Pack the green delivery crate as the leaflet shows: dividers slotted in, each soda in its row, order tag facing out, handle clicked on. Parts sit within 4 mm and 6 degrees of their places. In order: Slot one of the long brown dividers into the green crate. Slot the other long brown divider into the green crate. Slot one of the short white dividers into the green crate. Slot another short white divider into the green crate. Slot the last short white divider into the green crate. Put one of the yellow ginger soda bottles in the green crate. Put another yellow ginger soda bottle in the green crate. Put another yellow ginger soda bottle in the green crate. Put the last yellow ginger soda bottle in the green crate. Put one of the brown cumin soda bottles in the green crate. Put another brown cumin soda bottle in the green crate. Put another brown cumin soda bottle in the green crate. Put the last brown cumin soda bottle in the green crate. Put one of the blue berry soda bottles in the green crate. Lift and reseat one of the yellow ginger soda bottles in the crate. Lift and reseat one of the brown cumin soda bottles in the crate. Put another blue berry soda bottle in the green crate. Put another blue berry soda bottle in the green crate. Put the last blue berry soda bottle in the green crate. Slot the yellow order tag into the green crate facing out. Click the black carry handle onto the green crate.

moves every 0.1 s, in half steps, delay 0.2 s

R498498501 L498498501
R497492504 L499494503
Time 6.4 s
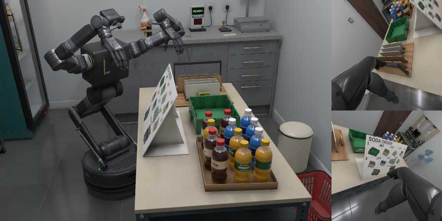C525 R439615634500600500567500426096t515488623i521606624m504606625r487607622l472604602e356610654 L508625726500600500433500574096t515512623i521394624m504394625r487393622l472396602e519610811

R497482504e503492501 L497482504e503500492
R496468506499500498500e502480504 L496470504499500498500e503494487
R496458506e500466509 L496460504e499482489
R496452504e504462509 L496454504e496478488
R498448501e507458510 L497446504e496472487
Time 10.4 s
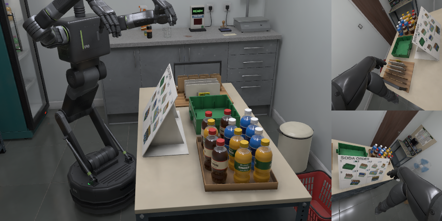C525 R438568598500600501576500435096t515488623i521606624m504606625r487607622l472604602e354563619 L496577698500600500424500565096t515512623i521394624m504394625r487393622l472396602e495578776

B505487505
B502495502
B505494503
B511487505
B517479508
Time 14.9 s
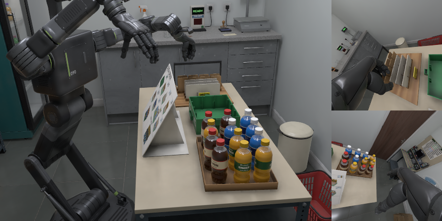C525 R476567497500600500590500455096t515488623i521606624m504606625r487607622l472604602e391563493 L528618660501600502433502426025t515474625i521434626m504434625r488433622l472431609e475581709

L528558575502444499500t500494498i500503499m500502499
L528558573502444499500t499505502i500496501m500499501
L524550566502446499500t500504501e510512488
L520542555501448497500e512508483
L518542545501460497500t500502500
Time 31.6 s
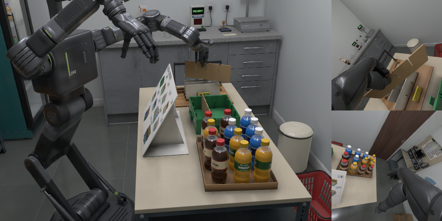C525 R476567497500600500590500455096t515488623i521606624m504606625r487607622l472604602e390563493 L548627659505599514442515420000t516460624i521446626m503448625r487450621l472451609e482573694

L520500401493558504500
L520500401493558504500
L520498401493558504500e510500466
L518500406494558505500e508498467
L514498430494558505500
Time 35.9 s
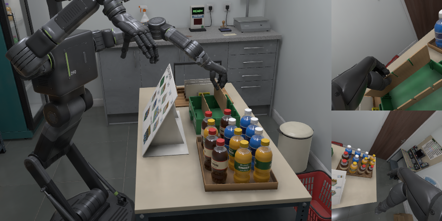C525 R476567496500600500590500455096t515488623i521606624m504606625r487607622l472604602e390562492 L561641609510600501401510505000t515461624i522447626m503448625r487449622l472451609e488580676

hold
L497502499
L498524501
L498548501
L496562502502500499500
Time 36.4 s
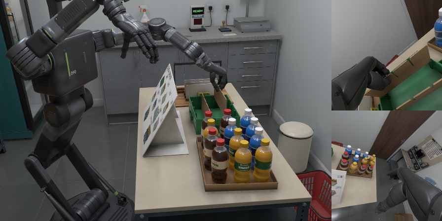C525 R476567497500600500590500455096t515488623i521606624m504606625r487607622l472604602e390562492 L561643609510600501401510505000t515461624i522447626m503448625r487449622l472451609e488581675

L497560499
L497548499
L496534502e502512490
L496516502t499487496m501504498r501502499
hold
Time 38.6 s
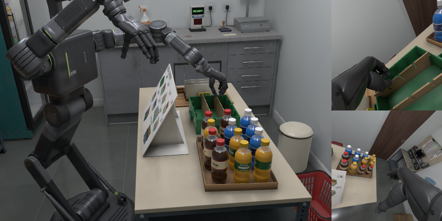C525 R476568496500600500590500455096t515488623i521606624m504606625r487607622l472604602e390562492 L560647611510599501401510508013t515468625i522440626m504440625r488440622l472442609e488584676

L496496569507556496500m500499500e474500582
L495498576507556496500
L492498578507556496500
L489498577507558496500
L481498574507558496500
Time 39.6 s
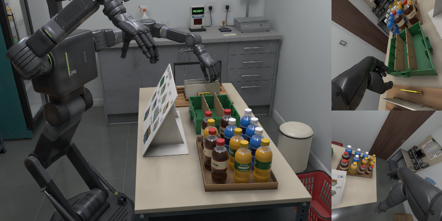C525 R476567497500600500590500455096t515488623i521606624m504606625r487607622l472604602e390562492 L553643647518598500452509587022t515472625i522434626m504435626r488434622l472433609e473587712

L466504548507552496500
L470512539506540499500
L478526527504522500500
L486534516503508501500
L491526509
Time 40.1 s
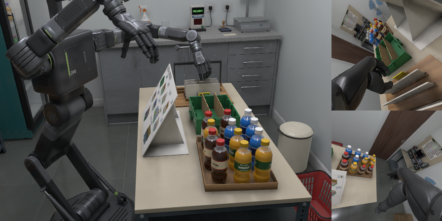C525 R476567497500600500590500455096t515488623i521606624m504606625r487607622l472604602e390562492 L545645660521598497494505600022t515472625i522434626m504435626r488434622l472433609e468590719

hold
L497498499
hold
hold
hold
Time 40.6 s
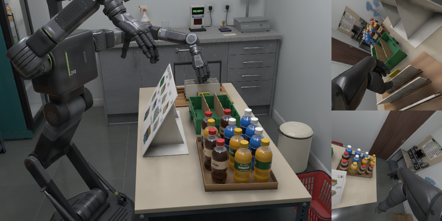C525 R476567497500600500590500455096t515488623i521606624m504606625r487607622l472604602e390562492 L544649662521598497495504600022t515472625i522434626m504435626r488434622l472433609e467592719

L496496497
hold
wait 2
L503510501t500494500i499507500m500506500r500505500l500506500e504496496
L505524502501500497500
L507528501t500494500i500507500m500506500r500505500l500506500
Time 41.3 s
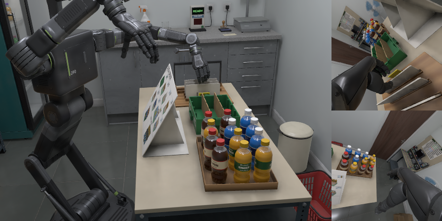C525 R476567497500600500590500455096t515488623i521606624m504606625r487607622l472604602e390562492 L544649661521598497495504600022t515472625i522434626m504435626r488434622l472433609e467592719

L504528500t500495500i500507500m500506500r500505500l500506500
L504518498t500495500i500507500m500506500r500505500l500506500
L499510498t500495499i500507499m500506499r500506500l501506500
Lt500495500m500505500r500506500l501504500
Lt500496499i500504499m500501500r500508500l500506500
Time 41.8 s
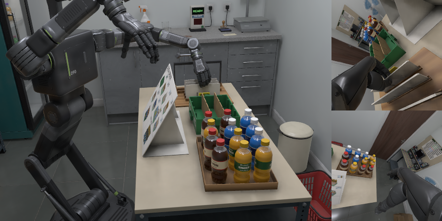C525 R477567497500600500590500455096t515488623i521606624m504606625r487607622l472604602e390562493 L546656662521598498495503600003t515463625i521445626m504445626r488443622l472443610e469593717

Lt501491497i499506498m500501499r500507500l500505500
Lt502485494i499508497m500503498r500503499
Lt502483494i499508497m500503498r501504498
L497496499t502484494
L497476499
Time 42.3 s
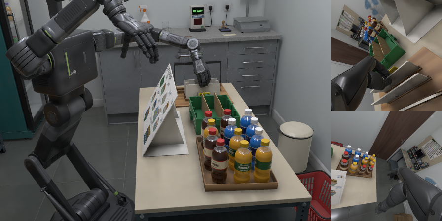C525 R476567497500600500590500455096t515488623i521606624m504606625r487607622l472604602e390562493 L546657662522598498496503600000t515462625i521449626m504448625r487449623l472451610e469593717

L497448499500502500500
L497418499500506500500t502485495
L498398496500508500500
Re500502500 L499392485500508500500e508468489
L499398467500508500500
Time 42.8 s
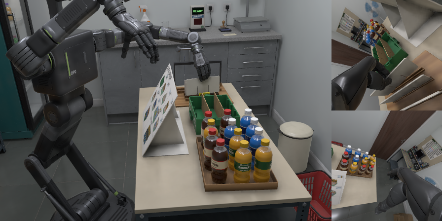C525 R476567497500600500590500455096t515488623i521606624m504606625r487607622l472604602e390562493 L546645662521598497499503600000t516461624i521448626m504448625r488451622l473451610e468591718

L502426436500506500500
L503460411
L503484394500502500500
L503494389
L501500390e538488437
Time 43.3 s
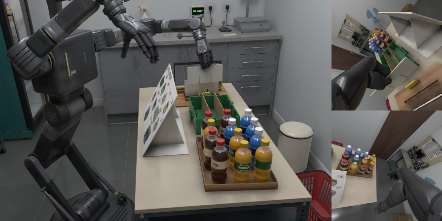C525 R476567497500600500590500455096t515488623i521606624m504606625r487607622l472604602e390563493 L547626647521598496504503600000t516461624i521447626m504448625r488451622l473451610e473585712

L502500392e534488434
L502500392e533490428
L503502389e529492423
L504500391t500486495i500510496r500502499
L504500391
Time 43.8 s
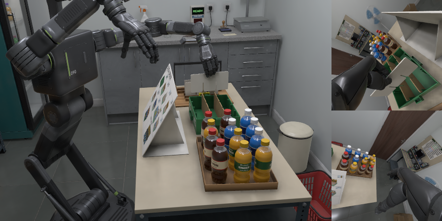C525 R476567497500600500590500455096t515488623i521606624m504606625r487607622l472604602e390563492 L549627617521598496504503600000t516461624i521447626m504448625r488451622l473451610e483582695

L503504398
L501506408
L500512433
L499518458
L499512480
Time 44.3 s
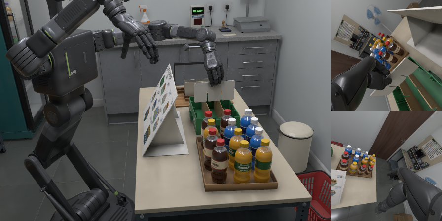C525 R476568496500600500590500455096t515488623i521606624m504606625r487607622l472604602e390562492 L551629590521598496504503600000t516461624i522448626m504448625r487451622l473451610e489582672

hold
hold
hold
hold
hold
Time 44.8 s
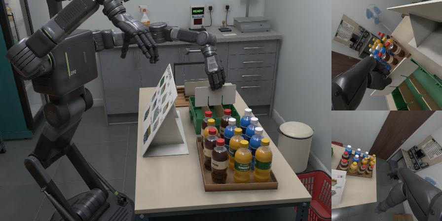C525 R476567497500600500590500455096t515488623i521606624m504606625r487607622l472604602e390562492 L551631586521598496504503600000t516461624i522448626m504448625r487451622l473451610e490584666

L499498503
L498498505i498510496m500501500
L497498504
hold
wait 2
L500502500498506501500
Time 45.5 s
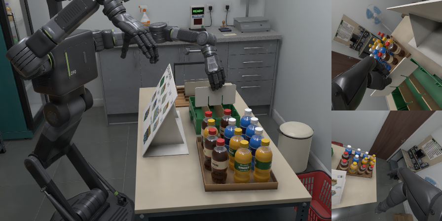C525 R476567497500600500590500455096t515488623i521606624m504606625r487607622l472604602e390562492 L551631586521598496504503600000t516461624i521447626m504448625r487451622l473451610e489584667

L503506501496512502500
L501512502
L498516501e500506496
L498524501e500506496
L499526503
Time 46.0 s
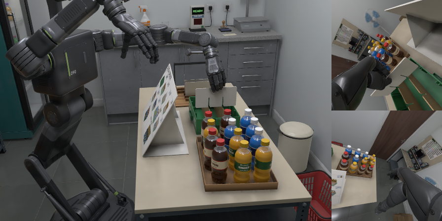C525 R476567496500600500590500455096t515488623i521606624m504606625r487607622l472604602e390562492 L551633586520598493509505599000t516461624i521447626m504448625r487451622l473451610e490586665

L496518502
hold
Lt499486495r501503498
hold
L499498503
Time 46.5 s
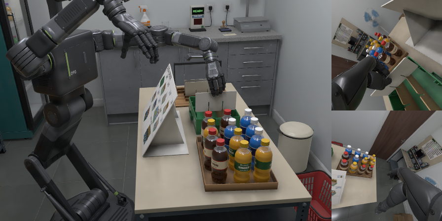C525 R476567496500600500590500455096t515488623i521606624m504606625r487607622l472604602e390563492 L551638586520598493509505599000t516461624i521447626m504448625r487451622l473451610e490588665

L499500503499502498500
L497502504m501501499r500502499
L497506504
L498508501
L498510501
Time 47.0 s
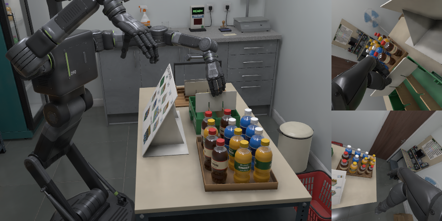C525 R476567496500600500590500455096t515488623i521606624m504606625r487607622l472604602e390563492 L551639586521598493510505599000t515461624i521447626m504448625r488451622l473451610e490588665

L496510502
L496506502
L498500501
hold
hold
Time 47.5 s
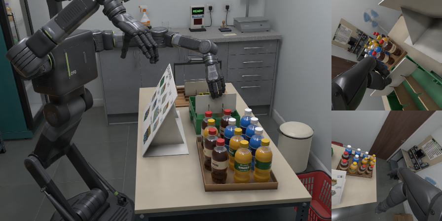C525 R476567496500600500590500455096t515488623i521606624m504606625r487607622l472604602e390563492 L551641586521598493510505599000t515461624i521447626m505448625r487451622l473451610e490590665

L498522501
L498548501
L498562501501500502500
L498558501
L496548502
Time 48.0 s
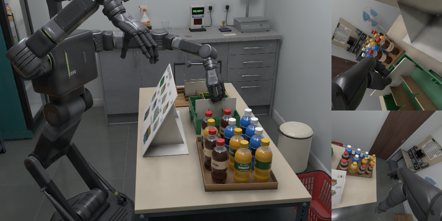C525 R476567496500600500590500455096t515488623i521606624m504606625r487607622l472604602e390563492 L552648586520598493510505599000t515461624i521447626m505448625r487451622l473451610e490593665

L496532502
L498514501500498500500
hold
L498498501500500500500
hold
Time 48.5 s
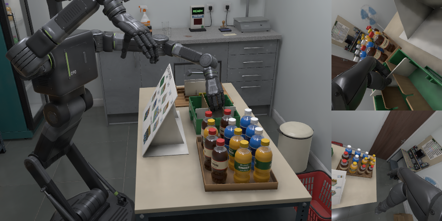C525 R476567497500600500590500455096t515488623i521606624m504606625r487607622l472604602e390563492 L552658586519598493509505599000t515461624i521447626m505448625r487451622l473451610e489599663

hold
Lt500490496i499508497m500501500
L496498502t500496499i500503499r500501500
L496496502t500501500i500499500m500499500r500499500l500499500
L499490503t500501500i500499500m500498500r500498500l500498500e499490498
L498468501t500501500i500498500m500497500r500498500l500497500e502478499
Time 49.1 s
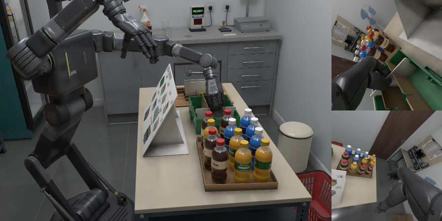C525 R476567496500600500590500455096t515488623i521606624m504606625r487607622l472604602e390563492 L551658586519598493510505599000t515462625i521447626m505448625r487451622l473451610e489599663

L498444505t500502500i500498500m500497500r500497500l500497500e502470508
L494430523t500505500i500493500m500494500r500493500l500495500e501462529
L495426547t500509500i500489499m500490500r500489500l499485500
L494450577500496500500t500507500l500486500
L489480599500494500500i500495500r500492500l500491500
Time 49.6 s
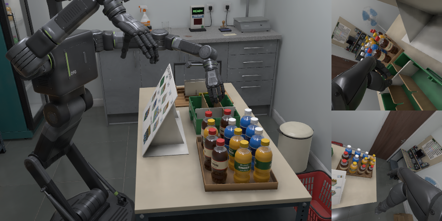C525 R476567496500600500590500455096t515488623i521606624m504606625r487607622l472604602e390563492 L551646589520598493509505599010t515466625i521441626m505442625r487444622l473445610e490593666

L489496608500494500500i500499500l500496500
L489498608500494500500e478498587
L488500606501494502500e471494581
L488498606501496502500
L491496607500496500500
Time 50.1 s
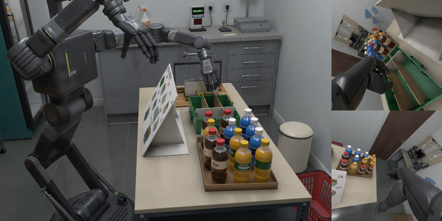C525 R476568497500600500590500455096t515488623i521606624m504606625r487607622l472604602e390563492 L549642616521598494504505600022t515472625i521435625m505435625r487434622l472432610e485589690

L489500608500494500500
L489498608
L488498606503496501500
L488498606503494501500
L489498604500494500500
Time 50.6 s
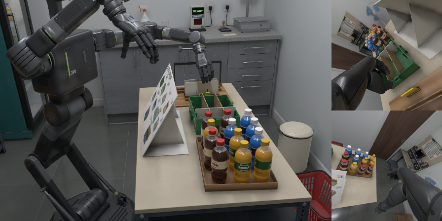C525 R476567497500600500590500455096t515488623i521606624m504606625r487607622l472604602e390562492 L546642645521598495500505600022t515472625i521435625m505435625r487434622l472432610e475590710

L490502597500496500500
L491510585500496500500
L493524557
L496532529e493500508
L497524508503498501500
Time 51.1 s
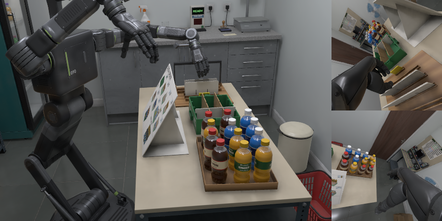C525 R476567497500600500590500455096t515488623i521606624m504606625r487607622l472604602e390562492 L544644670521598496495505600022t515472625i521435625m505435625r487434622l472432610e464591722

hold
hold
L496496500
L497498499t500496500i500503500m499502500r500503500l500504500
L499512498500502500500t500494500i500505500m499505500r500505500l500506500
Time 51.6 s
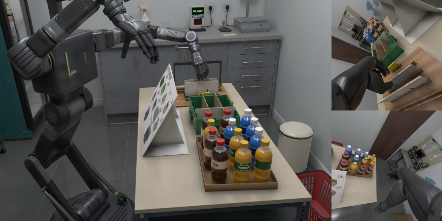C525 R476567497500600500590500455096t515488623i521606624m504606625r487607622l472604602e390563493 L544649672521598497495504600022t515472625i521435625m505435625r487434622l472432610e464591723

L503528496t500494500i500505500r500505500l500506499
L505534497t499495500i500505500m500505500r500505500l500507499
L505528497t499495500i500505500m500505500r500505500l500506500
L501518497t500495500i500505500m500505500r500505500l500505500
L499510498t500495500i500505500m500505500r500506500l501505500
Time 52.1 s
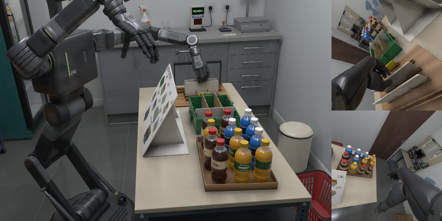C525 R477567497500600500590500455096t515488623i521606624m504606625r487607622l472604602e390563493 L545655672520598497496504600009t515465625i521441625m504441625r487441622l472441609e465593721

L497502499t500494500i500506500m500505500r500506500
Lt500497499i500502500m500501500r500506500l500504500
Lt501491496i500503498m501501499r501502499
Lt502485494i500505497m501502498r501503499
Lt502484494
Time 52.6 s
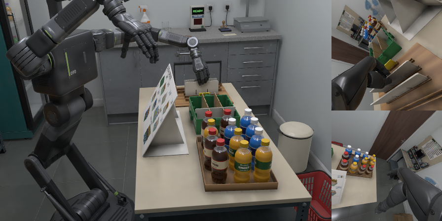C525 R476567497500600500590500455096t515488623i521606624m504606625r487607622l472604602e390563493 L545657672521598497496504600000t515462625i521447626m504446626r487448623l472447609e466594720

L497494499i499507497m500503498r500503499l500501500
L497476499502502499500r500504498
L497452499500504500500
L497424499499506498500m500503499r501504498
L497406499500508500500
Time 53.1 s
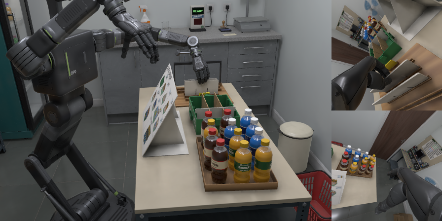C525 R477567497500600500590500455096t515488623i521606624m504606625r487607622l472604602e390563493 L545654672521598498497503600000t515460624i521447625m504446625r487447622l472449609e466593720

L497396490500510500500
Re500502500 L498400479500510500500t501486495r500501500e514472484
L501424448500508500500e523474475
L503450420500506500500e531482464
L505476402e531490460
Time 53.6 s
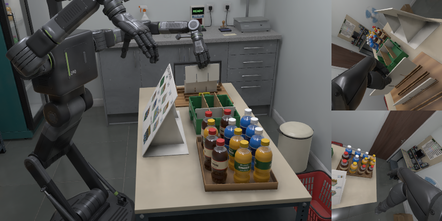C525 R476567497500600500590500455096t515488623i521606624m504606625r487607622l472604602e390563493 L545630669521598495505504600000t516459624i521446625m504447625r487449622l472449609e467588720

L505492397e532494457
L504498395e532492453
L502500396
L502500396
L504500395
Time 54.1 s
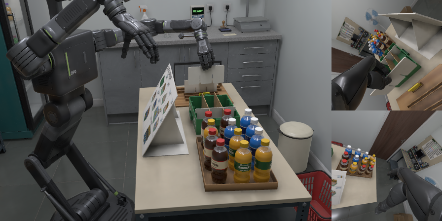C525 R477567497500600500590500455096t515488623i521606624m504606625r487607622l472604602e390563493 L548626643521598495507504600000t516459624i521445625m504447625r487449622l472449609e475585709

L504500395i500509497r501502499
L504502400500502500500e529490428
L504502404
L502504414
L499512436
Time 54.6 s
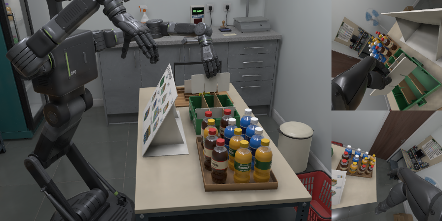C525 R476568497500600500590500455096t515488623i521606624m504606625r487607622l472604602e390563493 L550627615520598495508504600000t516459624i521446626m504447625r488449622l472449609e484584692

L498520461
L500514482
L500502496499500498500
hold
hold
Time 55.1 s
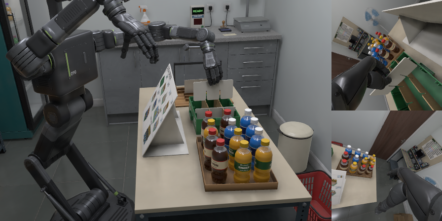C525 R476567497500600500590500455096t515488623i521606624m504606625r487607622l472604602e390563493 L551631603520598495508504600000t516459624i522446626m504447625r488449622l472449609e488585680

L497502504501502502500
L499506503502502504500
L498514501
L498520501
L498526501
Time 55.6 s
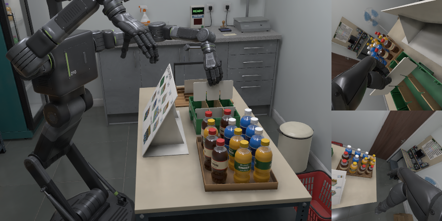C525 R476567497500600500590500455096t515488623i521606624m504606625r487607622l472604602e390563493 L551632603519598495508503600000t516459624i522446626m504447625r488449622l472449609e488585679

L498526501
L496518502
hold
hold
hold
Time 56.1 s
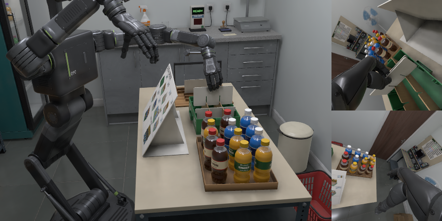C525 R476567497500600500590500455096t515488623i521606624m504606625r487607622l472604602e390563493 L551638603519598495509503600000t516459624i522446626m504447625r488449622l472449609e488588679

L497498499503502501500
L499498498
L498500496t500487495m500501499
L497502499
L496506502
L497508504
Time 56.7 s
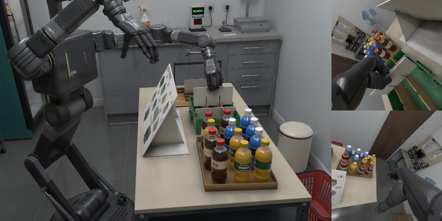C525 R476567496500600500590500455096t515488623i521606624m504606625r487607622l472604602e390563493 L551639603518598496509502600000t516459624i522446626m504447625r488449622l472449609e488588678

L498508501
L498508501
L498506501
L498502501
hold
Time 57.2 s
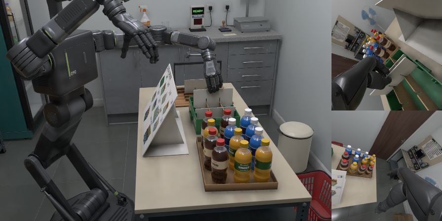C525 R476567497500600500590500455096t515488623i521606624m504606625r487607622l472604602e390563493 L551641603518598496509502600000t516459624i522446626m504446625r488449622l472449609e488590678

hold
L496502502
L496522502e499504498
L498546501
L497558499
L498560501
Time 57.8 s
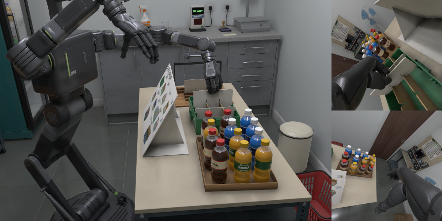C525 R476567497500600500590500455096t515488623i521606624m504606625r487607622l472604602e390563492 L551644603519598496509502600000t516459624i522446626m504446625r488449622l472449609e488590678

L496548502
L496532500499498498500
L497514499
hold
hold
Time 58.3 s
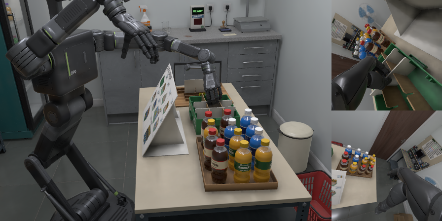C525 R476568497500600500590500455096t515488623i521606624m504606625r487607622l472604602e390563492 L551658603519598496509502600000t516459624i522446626m504446625r488449622l472449609e488597677

hold
Lt499490496i499507497m500501500r500502499
L496498502t500497499i500503499r500501500
Lt500501500i500499500m500499500r500499500l500499500
L498490501t500501500i500498500m500498500r500498500l500498500
L498466501t500501500i500498500m500497500r500497500l500497500
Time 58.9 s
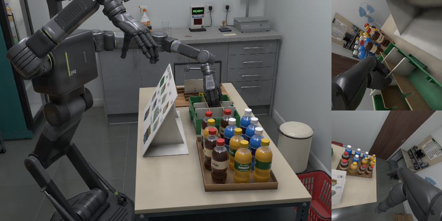C525 R476567497500600500590500455096t515488623i521606624m504606625r487607622l472604602e390563492 L551658603519598496508502600000t516461624i522445626m504446625r488449622l472449609e488598677

L497440504t500502500i500498500m500497500r500497500l500497500
L495426525t500505500i500495500m500494500r500493500l500494500e497460526
L493426553500498500500t500509500i500491500m500491500r500488500l500489500e492462546
L493450584500496500500i500493500l500491500e484476566
L490480606498494501500l500491500e472492583
